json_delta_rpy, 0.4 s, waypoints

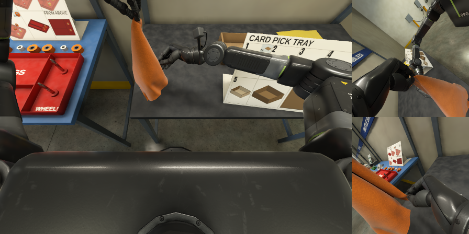R 462 69 177, -33 82 -47, 93 37 0, 0, tips 15 50 122, 23 53 126, 4 50 127, -13 47 122, -27 49 109. L 420 111 381, 12 -33 -93, 16 94 -31, 0, tips 18 -48 121, 21 -60 127, 4 -50 123, -13 -49 121, -27 -51 110. Base. Head 0 66. Camera 61 1 573, 39 0 -92, 0 -100 0

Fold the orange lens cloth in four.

{"right": {"position": {"x": 2.9, "y": -48.8, "z": 15.7}, "rotation": {"roll": -4.4, "pitch": -4.0, "yaw": -3.5}, "thumb": {"thumb_x": 5.9, "thumb_y": 31.7, "thumb_z": -20.9}, "index": {"index_x": -4.8, "index_y": -27.7, "index_z": -14.5}, "middle": {"middle_x": 1.1, "middle_y": -14.0, "middle_z": -8.7}, "ring": {"ring_x": 0.0, "ring_y": -0.1, "ring_z": 0.0}, "little": {"little_x": 0.0, "little_y": 0.7, "little_z": 0.0}}, "left": {"position": {"x": -0.1, "y": -0.4, "z": 0.7}, "thumb": {"thumb_x": 3.6, "thumb_y": -30.8, "thumb_z": -20.6}, "index": {"index_x": -2.6, "index_y": 27.8, "index_z": -12.6}, "middle": {"middle_x": 1.1, "middle_y": 6.4, "middle_z": -4.0}, "ring": {"ring_x": 0.0, "ring_y": 0.1, "ring_z": 0.0}, "little": {"little_x": 0.1, "little_y": 0.0, "little_z": 0.0}}, "base": {"forward": 0.0, "left": 0.1, "turn_left": 0.0}}
